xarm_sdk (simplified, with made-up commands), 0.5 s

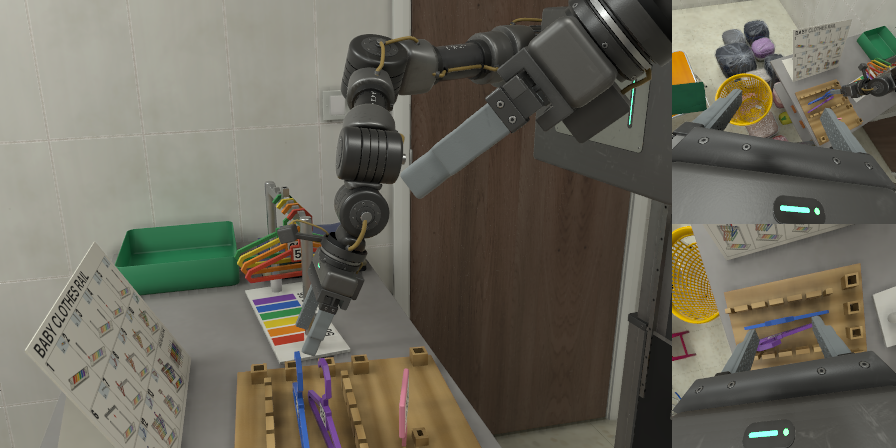R 613 10 1027, 41 -5 -91, -10 -100 1, 74. L 592 451 1378, 59 -49 -64, -64 -77 0, 110. Base. Camera 784 865 1472, -24 -92 -30, -97 26 -3
right.set_servo_cartesian([613.2, 10.3, 1027.3, 179.4, -24.3, -5.4])
right.set_gripper_position(575)
left.set_servo_cartesian([591.9, 451.5, 1378.5, 179.6, -50.0, -39.7])
left.set_gripper_position(850)
base.move(0.0, 0.0, 0.0)

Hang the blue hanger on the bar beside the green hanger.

right.set_servo_cartesian([613.3, 18.9, 1022.0, 179.9, -24.3, -6.2])
left.set_servo_cartesian([591.5, 450.9, 1378.8, 179.7, -50.0, -39.8])
